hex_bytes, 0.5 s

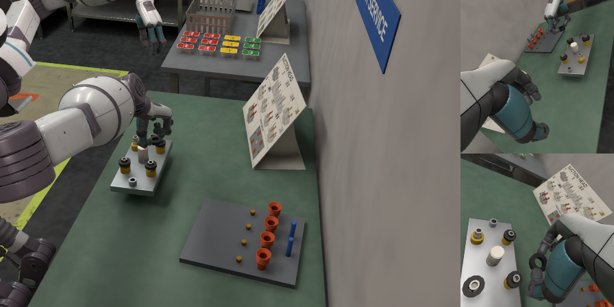R -177 788 1116, 1 100 -1, 63 0 77, 17, tips 25 32 134, 26 83 135, 9 55 79. L -256 677 1570, 0 100 0, -62 0 78, 50, tips 21 -23 153, 30 -93 155, 6 -94 154. Base. Camera 981, 4 59 81, 100 -6 0

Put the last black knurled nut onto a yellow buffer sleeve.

D339A59097FF807611FC580080080080080080080080080080080080080080080095D800800800800800800800800800800800800
